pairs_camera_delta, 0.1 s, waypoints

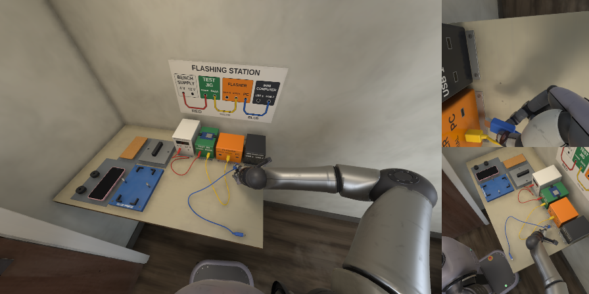R 66 92 656, -40 -46 79, 13 83 55, 1, tips 14 28 104, 14 46 105, 5 38 53, -8 36 47. Base. Camera 622, 0 -67 -75

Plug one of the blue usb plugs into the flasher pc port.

position x=+8 y=-9 z=+43 rotation rx=+13.4 ry=-14.3 rz=-2.5 grip=-1 thumb thumb_x=+1 thumb_y=+10 thumb_z=-3 index index_x=+2 index_y=-11 index_z=-4 middle middle_x=+0 middle_y=+0 middle_z=+0 ring ring_x=+0 ring_y=+0 ring_z=+0 | base forward=-1 left=+0 turn_left=+0.0
